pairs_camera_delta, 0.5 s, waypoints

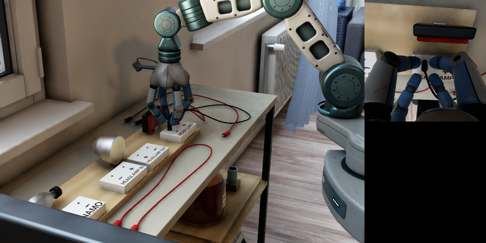R -34 -14 1370, 0 93 37, 91 -15 38, 28, tips 0 -24 157, 23 0 157, 0 23 157, -24 0 158. Base. Camera 576, 0 -93 -37

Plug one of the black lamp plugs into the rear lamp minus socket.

position x=+8 y=-61 z=-1 rotation rx=+0.0 ry=-5.8 rz=-2.6 grip=+1 thumb thumb_x=+0 thumb_y=+0 thumb_z=+0 index index_x=+1 index_y=+0 index_z=+0 middle middle_x=+0 middle_y=+1 middle_z=+0 ring ring_x=-1 ring_y=+0 ring_z=+0
